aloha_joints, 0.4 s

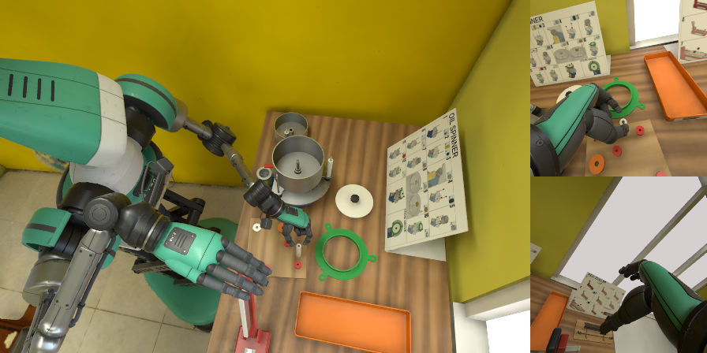R joints 133 63 -80 123 -113 93 -116, 452 -219 571, 49 -9 -87, 85 -15 50, 96, tips 15 -12 123, 21 106 124, 4 106 125, -13 107 122, -28 104 102. L joints 34 17 -44 106 8 -79 74, 523 -10 131, 12 -41 -91, -96 -29 0, 13, tips 15 -27 124, 15 -67 126, 7 -43 74, -10 -41 66, -22 -40 59. Torso joints 288. Base. Camera 574 -343 1129, -18 47 -86, 97 22 -8
[0.592, 0.294, -0.770, 1.857, 0.144, -1.371, 1.293, 0.14, 0.015, -0.027, 0.124, 0.015, -0.067, 0.126, 0.007, -0.043, 0.074, -0.010, -0.041, 0.066, -0.022, -0.040, 0.059, 2.327, 1.102, -1.392, 2.153, -1.975, 1.615, -2.027, 1.00, 0.015, -0.012, 0.123, 0.021, 0.106, 0.124, 0.004, 0.106, 0.125, -0.013, 0.107, 0.122, -0.028, 0.104, 0.102, 0.288, 0.000, 0.000, 0.000]

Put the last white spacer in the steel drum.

[0.564, 0.305, -0.788, 1.819, 0.130, -1.306, 1.308, 0.14, 0.015, -0.027, 0.124, 0.015, -0.067, 0.126, 0.007, -0.043, 0.074, -0.010, -0.040, 0.065, -0.022, -0.040, 0.059, 2.326, 1.102, -1.393, 2.154, -1.976, 1.615, -2.026, 1.00, 0.015, -0.012, 0.123, 0.021, 0.106, 0.124, 0.004, 0.106, 0.125, -0.013, 0.107, 0.122, -0.028, 0.104, 0.102, 0.289, 0.000, 0.000, 0.000]
